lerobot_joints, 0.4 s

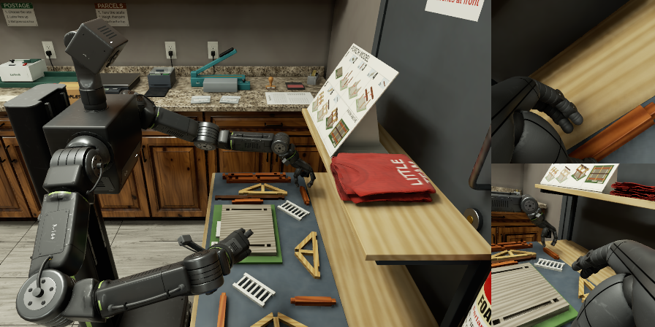R joints 5 64 0 103 122 -65 -25, 444 -284 211, -14 64 -76, 77 55 32, 81, tips 13 -11 103, 20 89 104, 5 90 105, -8 34 56, -18 32 50. L joints 56 18 -37 47 33 -55 20, 720 223 62, 1 -11 -99, -100 -8 0, 34, tips 13 -16 104, 20 -63 105, 5 -63 105, -8 -33 55, -18 -33 50. Torso joints 671. Base. Camera 481 -918 812, 0 87 -50, 100 0 0
{"right_j1.pos": 5.3, "right_j2.pos": 64.4, "right_j3.pos": 0.0, "right_j4.pos": 102.7, "right_j5.pos": 122.2, "right_j6.pos": -64.6, "right_j7.pos": -25.3, "right_grip.pos": 100, "right_thumb_x.pos": 12.7, "right_thumb_y.pos": -10.6, "right_thumb_z.pos": 103.2, "right_index_x.pos": 19.9, "right_index_y.pos": 89.0, "right_index_z.pos": 104.3, "right_middle_x.pos": 5.3, "right_middle_y.pos": 89.6, "right_middle_z.pos": 105.3, "right_ring_x.pos": -8.1, "right_ring_y.pos": 33.6, "right_ring_z.pos": 55.8, "right_little_x.pos": -18.3, "right_little_y.pos": 32.4, "right_little_z.pos": 50.4, "left_j1.pos": 55.6, "left_j2.pos": 18.1, "left_j3.pos": -36.6, "left_j4.pos": 47.1, "left_j5.pos": 33.5, "left_j6.pos": -55.1, "left_j7.pos": 19.9, "left_grip.pos": 42, "left_thumb_x.pos": 12.7, "left_thumb_y.pos": -15.9, "left_thumb_z.pos": 104.4, "left_index_x.pos": 19.6, "left_index_y.pos": -62.8, "left_index_z.pos": 105.4, "left_middle_x.pos": 5.2, "left_middle_y.pos": -62.6, "left_middle_z.pos": 105.1, "left_ring_x.pos": -8.2, "left_ring_y.pos": -33.4, "left_ring_z.pos": 55.4, "left_little_x.pos": -18.3, "left_little_y.pos": -32.6, "left_little_z.pos": 49.7, "t1.pos": 670.9, "forward.pos": 0.0, "left.pos": 0.0, "turn_left.pos": 0.0}

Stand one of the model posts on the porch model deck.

{"right_j1.pos": 5.3, "right_j2.pos": 64.4, "right_j3.pos": 0.0, "right_j4.pos": 102.7, "right_j5.pos": 122.2, "right_j6.pos": -64.6, "right_j7.pos": -25.3, "right_grip.pos": 100, "right_thumb_x.pos": 12.5, "right_thumb_y.pos": -10.3, "right_thumb_z.pos": 103.3, "right_index_x.pos": 19.9, "right_index_y.pos": 89.0, "right_index_z.pos": 104.3, "right_middle_x.pos": 4.8, "right_middle_y.pos": 89.6, "right_middle_z.pos": 105.3, "right_ring_x.pos": -8.0, "right_ring_y.pos": 33.6, "right_ring_z.pos": 56.2, "right_little_x.pos": -18.2, "right_little_y.pos": 32.3, "right_little_z.pos": 50.4, "left_j1.pos": 54.9, "left_j2.pos": 17.7, "left_j3.pos": -30.6, "left_j4.pos": 41.2, "left_j5.pos": 44.9, "left_j6.pos": -49.9, "left_j7.pos": 11.5, "left_grip.pos": 43, "left_thumb_x.pos": 12.8, "left_thumb_y.pos": -15.3, "left_thumb_z.pos": 104.6, "left_index_x.pos": 20.1, "left_index_y.pos": -62.8, "left_index_z.pos": 105.5, "left_middle_x.pos": 5.2, "left_middle_y.pos": -62.6, "left_middle_z.pos": 105.1, "left_ring_x.pos": -8.5, "left_ring_y.pos": -33.6, "left_ring_z.pos": 55.3, "left_little_x.pos": -18.1, "left_little_y.pos": -32.6, "left_little_z.pos": 49.7, "t1.pos": 670.9, "forward.pos": 0.0, "left.pos": 0.0, "turn_left.pos": 0.0}
